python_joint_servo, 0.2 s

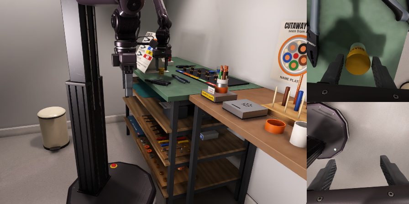R joints 60 83 -105 133 -56 -32 101, 229 -284 982, 0 0 -100, 50 -87 0, 75. L joints 9 94 -73 119 -28 -22 47, 190 396 914, 0 0 -100, -83 -56 0, 48. Torso joints 931. Base. Camera 485 -910 1187, -24 91 -35, 97 26 2
right.servo_j([1.044, 1.449, -1.827, 2.326, -0.981, -0.556, 1.761])
right.gripper.move(0.075)
left.servo_j([0.157, 1.635, -1.268, 2.069, -0.491, -0.380, 0.813])
left.gripper.move(0.048)
torso.move(0.931)
base.move(0.000, 0.000, 0.000)

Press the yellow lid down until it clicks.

right.servo_j([1.043, 1.450, -1.827, 2.326, -0.980, -0.556, 1.760])
left.servo_j([0.162, 1.662, -1.261, 2.097, -0.501, -0.376, 0.826])
